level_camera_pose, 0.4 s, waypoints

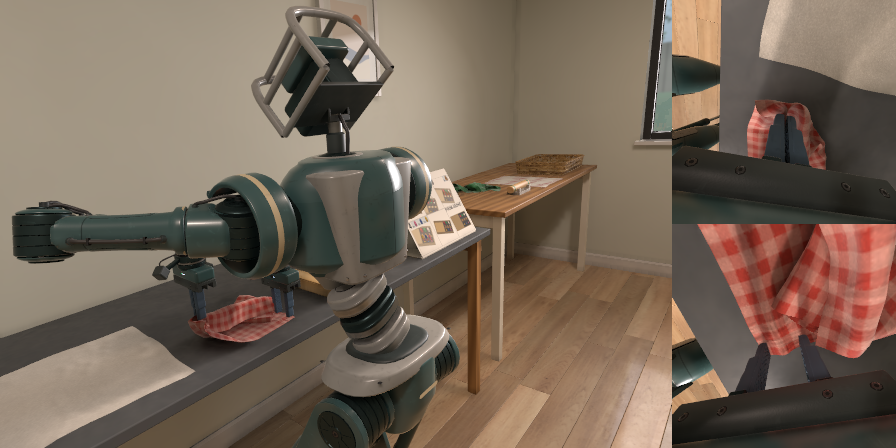R -184 518 1111, 0 100 0, -73 0 68, 38. L -354 433 944, 0 100 1, -73 -1 68, 2. Base. Camera 1336, -2 25 97, 100 8 0
R454629528500600500427500568038 L411608486500600501427499568002 B500500500

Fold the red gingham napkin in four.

R454631528500600500426500568038 L411608486500600501427499568000
